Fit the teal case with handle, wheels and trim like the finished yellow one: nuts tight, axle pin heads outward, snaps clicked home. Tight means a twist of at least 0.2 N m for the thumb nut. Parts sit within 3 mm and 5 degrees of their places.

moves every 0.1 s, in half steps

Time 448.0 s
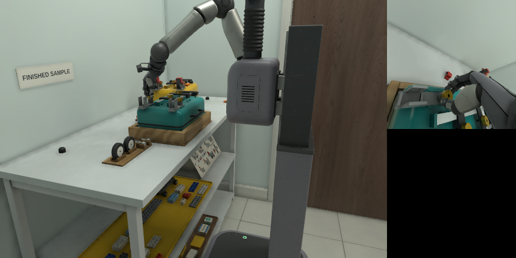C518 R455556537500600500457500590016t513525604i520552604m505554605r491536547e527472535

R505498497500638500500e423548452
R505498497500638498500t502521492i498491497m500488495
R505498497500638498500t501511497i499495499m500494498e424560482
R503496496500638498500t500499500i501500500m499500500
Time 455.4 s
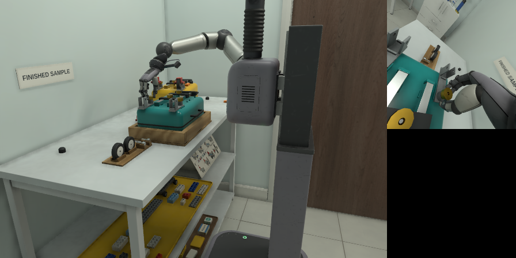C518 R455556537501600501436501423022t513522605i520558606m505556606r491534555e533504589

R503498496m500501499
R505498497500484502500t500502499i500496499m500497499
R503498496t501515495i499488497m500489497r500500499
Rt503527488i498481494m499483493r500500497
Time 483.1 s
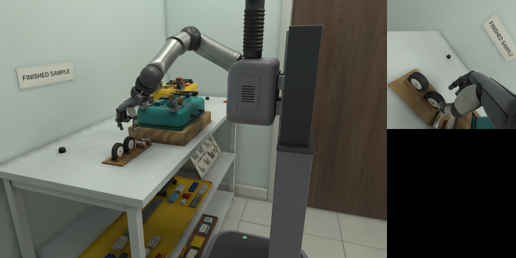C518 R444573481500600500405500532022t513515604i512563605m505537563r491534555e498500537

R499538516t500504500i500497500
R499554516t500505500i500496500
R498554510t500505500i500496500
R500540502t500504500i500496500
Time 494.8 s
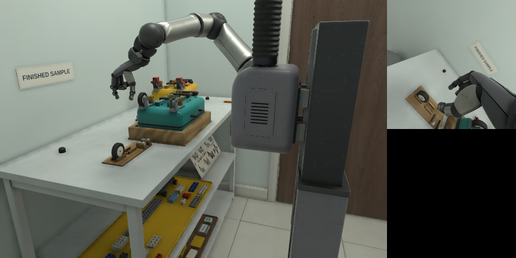C518 R448541463498600501405498531022t513515604i513564605m505537563r492534555e520490514

hold
hold
hold
hold
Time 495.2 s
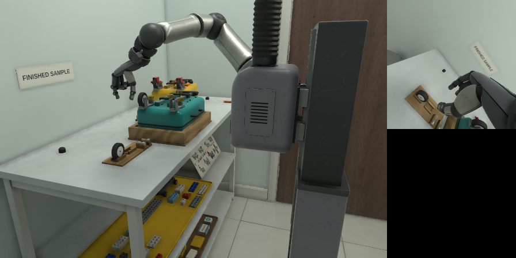C518 R448541464498600501405498531022t513515604i513564605m505537563r492534555e520490515

hold
R496516499
R490534500
R484552501
R481562503
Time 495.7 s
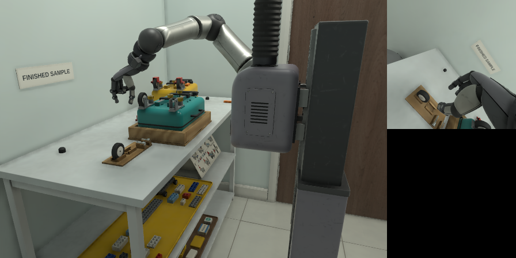C518 R446546464498600501405498531022t513515604i513564605m505537563r492534555e518491514

R475578504500502498500e468530498
R471594505498502498500e460538497
R469600505e456542496
R471596505e460540495
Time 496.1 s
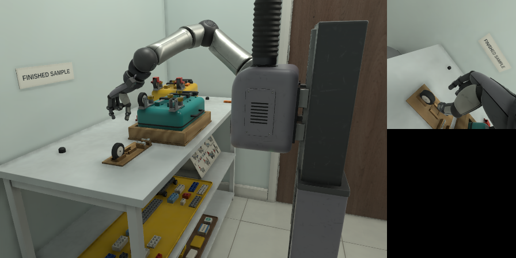C518 R442560465499600500405499532022t513515604i513564605m505537563r492534555e512497514

R477580504e467536494
R481562503500500500500e474530495
R490538500
hold
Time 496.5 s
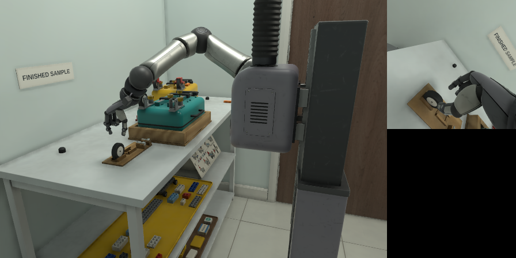C518 R438572466500600500405500532022t513515604i513564605m505537563r492534555e507502513

hold
hold
hold
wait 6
R497520506
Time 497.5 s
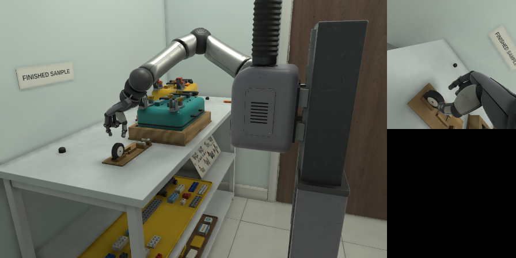C518 R438573466500600500405500532022t513515604i513564605m505537563r492534555e507502513

R494540511500498500500t500504500i500496500
R496554511t500505500i500495500
R497554506i500495500
R500538500t500504500i500495500
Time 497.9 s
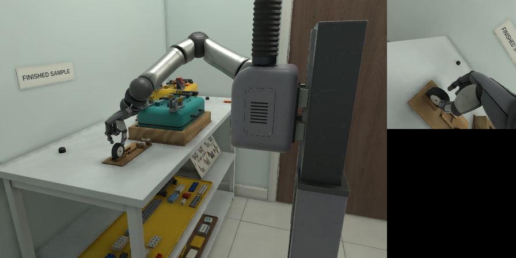C518 R437581467500600500405500531015t513520604i513559605m505537563r492534555e505505513

Rt500504500i500495500
Rt500504500i500495500
Rt500504500i500495500
Rt499504500i500495500
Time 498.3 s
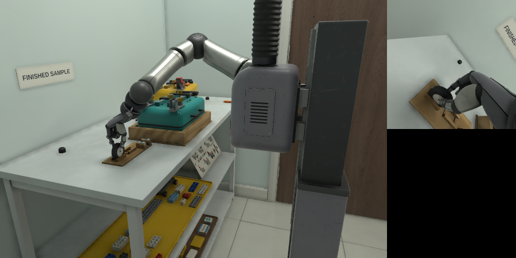C518 R437583467500600500405500531009t513524604i513553606m505537563r492534555e505507513

Rt499504500i500494500
Rt500502500
Rt501506498i501494498m500500499
Rt502513496i502488495m500500497r500500498
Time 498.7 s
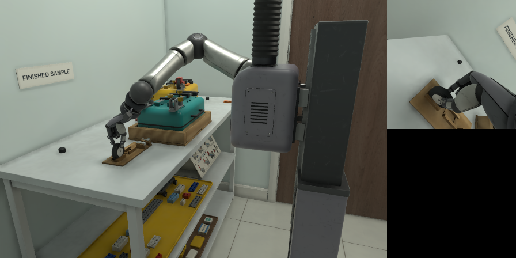C518 R437583467500600500405500531005t513525605i513550606m505537562r492534555e505507513

Rt502518494i503484493
Rt502517494m500500497r500500497
Rt502518494i503484494m500500497
Rr500500498
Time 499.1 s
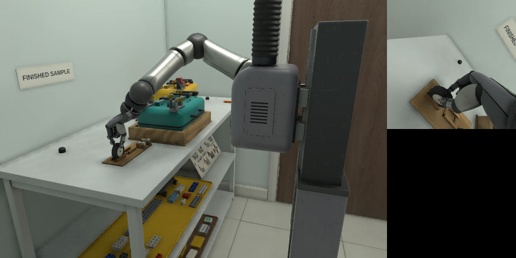C518 R437583467500600500405500531004t513527604i514550605m505537558r492534552e505507513

Rm500500497r500500498
hold
Rt502516494i502483493m500500498r500500498
Rm500500498r500501498
hold
R500494498
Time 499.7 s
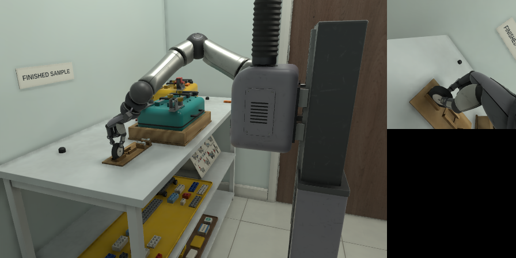C518 R437583467500600500405500531004t513527604i514550606m505537555r492535549e505507513

R500476498m500501498r500501499
R502454500e515484507
R506438503e523478510
R513436508
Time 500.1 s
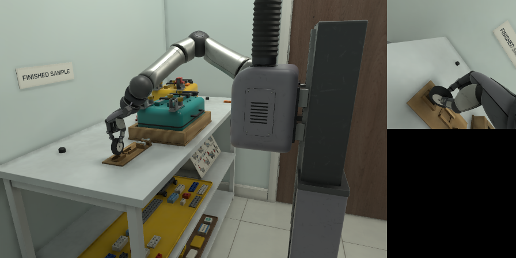C518 R438577468500600500405500531004t513527604i514550606m505538553r492536548e506504514

R523436520
R538438535
R559428557500502498500
R578416575500504498500e606480568
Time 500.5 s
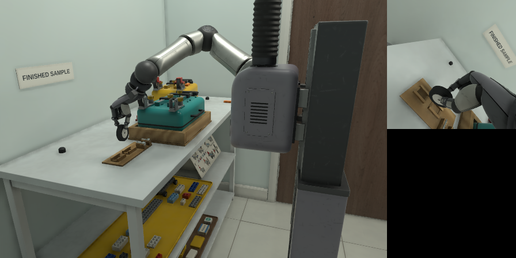C518 R442568472500600500405500531004t513527604i514550606m505538553r492536548e515500519

R592408586
R597406591500504500500
R599404591
R595406590500504500500
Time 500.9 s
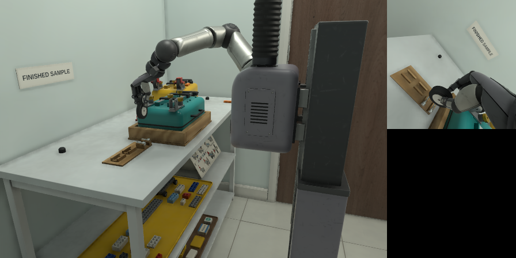C518 R458551488499600500406499534004t513527604i514550606m505538553r492536548e537499531

R589416583
R578428573500502498500e595548536
R563448558500502498500
R548466547
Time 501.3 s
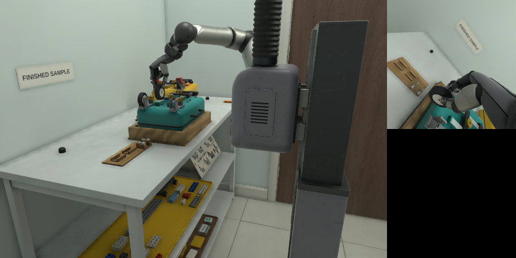C518 R471538501499600500406499535004t513527604i514550606m505538553r492536548e555506537

R547486545
R549496545500502498500
R542510540
R531518530
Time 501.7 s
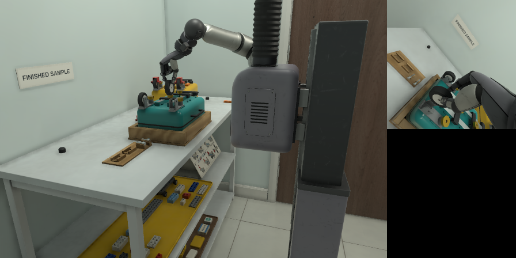C518 R479537509500600500407500536004t513527604i514550606m505538553r492536548e563514540

R518518515
hold
hold
hold
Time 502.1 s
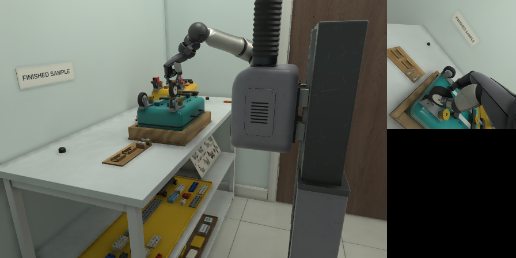C518 R482540511500600500407500536004t513527604i514550606m505538553r492536548e565518541

hold
Rt503516495r500501499
hold
hold
hold
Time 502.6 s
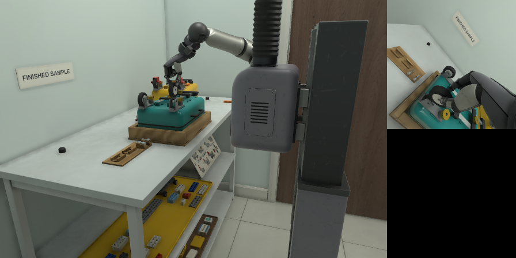C518 R482540511500600500407500536004t514527604i514550606m505538553r491536547e565517541

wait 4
R498500498
hold
hold
R498500498
R496502497502496502500
R496504497502494502500
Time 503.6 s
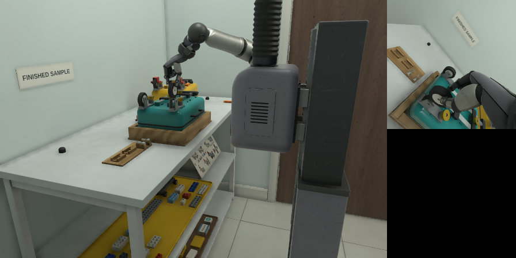C518 R481540511500600500406500535004t514527604i514550606m505538553r492537547e565517541

R498504498502494502500
R500506500
R500508500
R500510500
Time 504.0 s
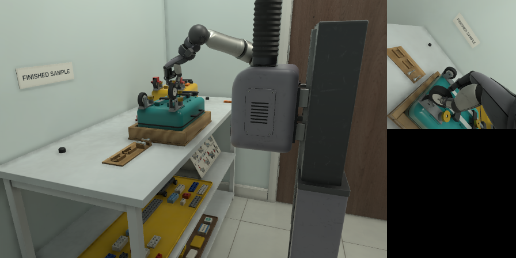C518 R481541511499600501406499533004t514527604i514550606m505538553r492537547e566519541

R498512498
R498514498
R498514498
R500514498
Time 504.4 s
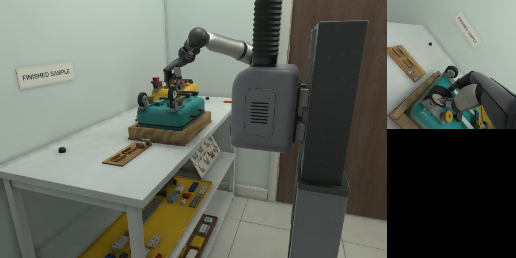C518 R481543511499600501406499533004t514527604i514550606m505538553r492537547e566520541

R500514498
R500514498
R500512498
R500512498
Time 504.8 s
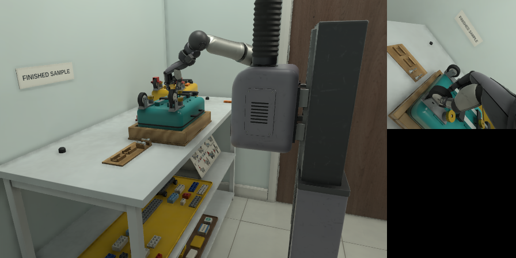C518 R481546511499600501406499533004t514527604i514550606m505538553r492537547e567521541

R500514498
R498514498
R498514498
R498514498
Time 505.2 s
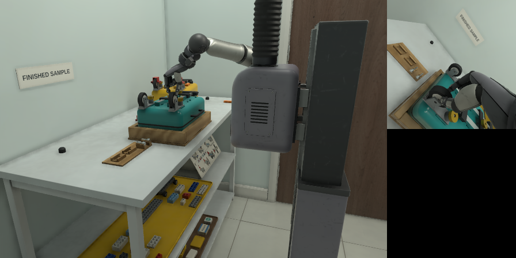C518 R481549511499600501406499533004t514527604i514550606m505538553r492537547e567522542

R500514498
R500510498
hold
hold
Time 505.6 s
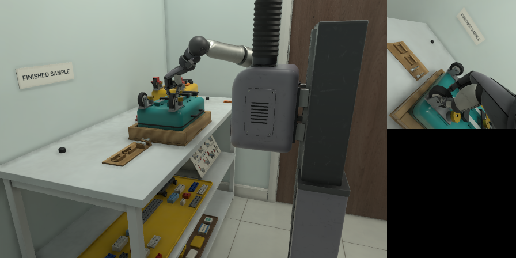C518 R481550511499600501406499533004t514527604i514550606m505538553r492537547e567523542

hold
hold
hold
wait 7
Rt501509497i501490496
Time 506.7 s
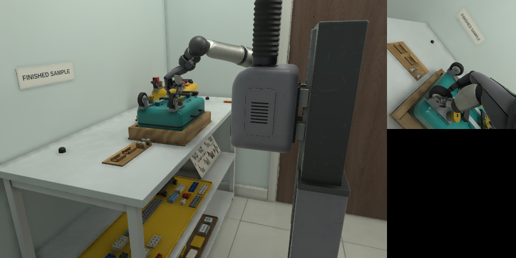C518 R481550511499600501406499533004t514527604i514550606m505538553r492537547e567523542

Rt500501500i500499500
Rt500499500i500501500
Rt500498500i500503500
Rt500497500i500503500
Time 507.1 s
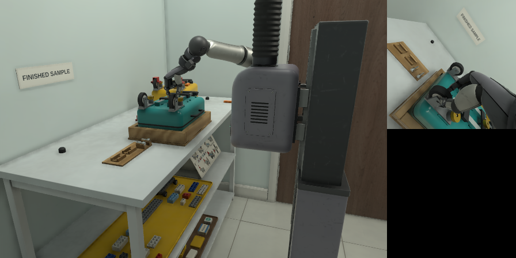C518 R481550511499600501406499533008t514525605i514552606m505538553r492537547e567523542

Rt500493500i500508500m500500502r500499502
Rt499494500i499507500m500499505r500498505
Rm500498506r500498505
Rt499499500m500499506r500499505
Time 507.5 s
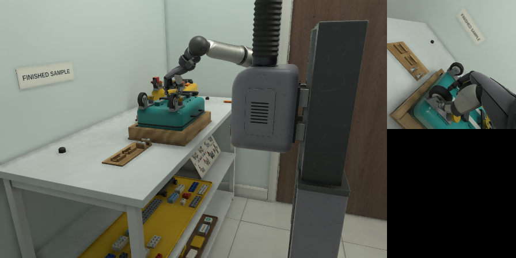C518 R481550511499600501406499533017t513519605i513560606m505537557r492535551e567523542

Rm500500505r500499504
R498492498t500502500i500498500
R498478498
R495462495500510500500r500500501
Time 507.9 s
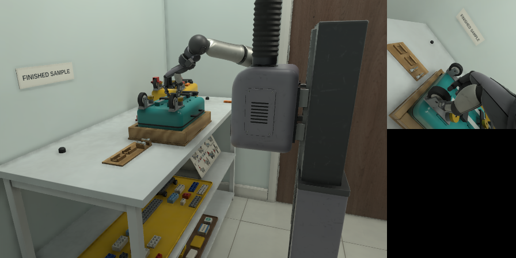C518 R481549511499600501406499533015t513520605i513559606m505537562r492534555e567522542

R484456489500530500500
R471460481500556498500
R458478472500580498500
R449500468500598500500e385384449
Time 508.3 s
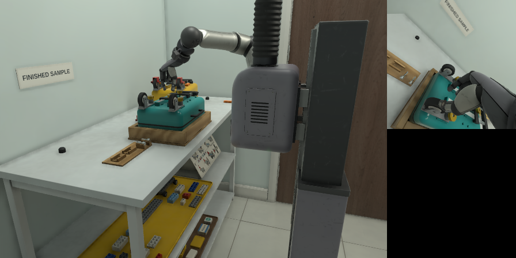C518 R476543508500600500421500562015t513520605i513558606m505537562r492534555e559509539

R445526466502608500500e365398435
R443548465502612500500e353422425
R444564463502612500500e346450417
R444576463502610502500
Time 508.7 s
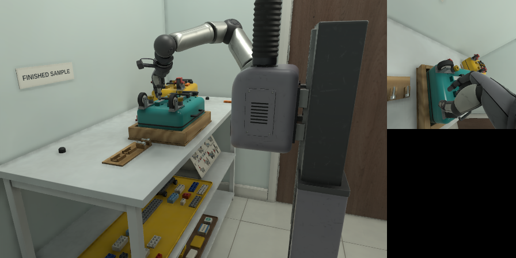C518 R467551503501600500474500596015t513520605i513558606m505537562r492534555e535495527

R448586464502604502500e362490410
R455586469502590502500e382506420
R466578476502570502500
R477570484502548502500
